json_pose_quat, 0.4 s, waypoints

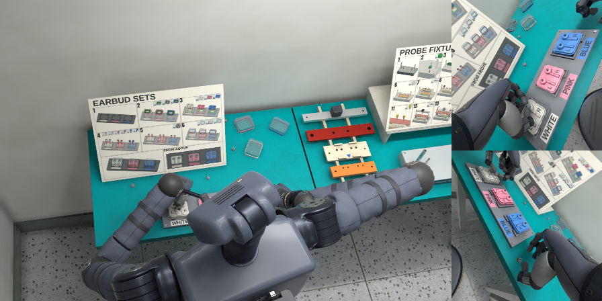R 295 -266 25, 0 0 -100, 95 30 0, 13, tips 18 27 106, 17 66 108, 7 43 74, -10 40 66, -22 39 60. L 410 -4 34, -18 17 -97, -72 65 25, 1, tips 18 -35 106, 18 -57 107, 7 -44 68, -10 -41 61, -21 -40 55. Base. Camera -299 273 1659, 44 -26 -86, -39 -92 7
{"right": {"position": [0.295, -0.266, 0.025], "rotation": [0.002, -0.590, -0.807, 0.001], "gripper": 0.013, "thumb": [0.018, 0.027, 0.106], "index": [0.017, 0.066, 0.108], "middle": [0.007, 0.043, 0.074], "ring": [-0.010, 0.040, 0.066], "little": [-0.022, 0.039, 0.060]}, "left": {"position": [0.410, -0.004, 0.034], "rotation": [0.048, 0.402, -0.907, -0.115], "gripper": 0.001, "thumb": [0.018, -0.035, 0.106], "index": [0.018, -0.057, 0.107], "middle": [0.007, -0.044, 0.068], "ring": [-0.010, -0.041, 0.061], "little": [-0.021, -0.040, 0.055]}, "base": [0.000, 0.000, 0.000]}

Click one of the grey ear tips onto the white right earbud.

{"right": {"rotation": [0.001, -0.585, -0.811, -0.002], "middle": [0.007, 0.043, 0.073], "ring": [-0.010, 0.040, 0.065], "little": [-0.021, 0.039, 0.060]}, "left": {"position": [0.409, -0.004, 0.033], "rotation": [0.027, 0.404, -0.912, -0.069], "gripper": 0.000, "thumb": [0.018, -0.036, 0.105], "index": [0.019, -0.056, 0.106], "middle": [0.006, -0.044, 0.068]}, "base": [0.000, 0.000, -0.001]}
